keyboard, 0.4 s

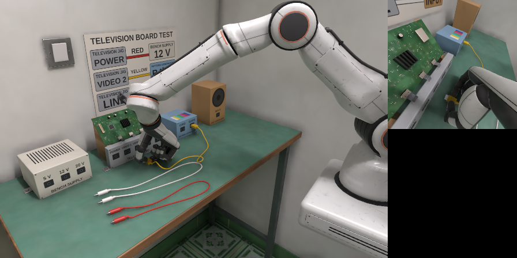R -162 505 828, -37 93 -2, 65 27 71, 3, tips 25 48 155, 26 82 156, 9 62 93, -14 60 83, -30 58 76. Base. Camera 508, 0 41 91, 100 0 0

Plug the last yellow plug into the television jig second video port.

> f2 i2 l2 x1 thumb -1 -3 2 index 0 2 1 middle 0 0 -1
